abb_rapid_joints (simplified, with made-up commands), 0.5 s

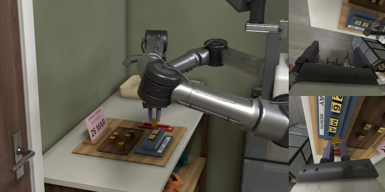R joints 96 42 -102 101 -88 81 127, 535 -207 110, 1 0 -100, 93 36 1, 19. L joints 107 17 -87 95 107 -97 79, 479 3 297, 0 0 -100, 0 -100 0, 94. Torso joints 293. Camera 91 1529 815, 25 -91 -32, -96 -27 1
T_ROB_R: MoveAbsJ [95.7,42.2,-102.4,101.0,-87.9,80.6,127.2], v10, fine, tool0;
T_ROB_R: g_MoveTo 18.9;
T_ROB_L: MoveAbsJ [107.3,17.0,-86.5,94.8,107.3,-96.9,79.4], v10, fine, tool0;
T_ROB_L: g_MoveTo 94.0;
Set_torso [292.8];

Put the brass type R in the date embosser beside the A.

T_ROB_R: MoveAbsJ [94.3,43.8,-102.8,104.5,-89.4,79.7,151.7], v50, fine, tool0;
T_ROB_R: g_MoveTo 9.5;
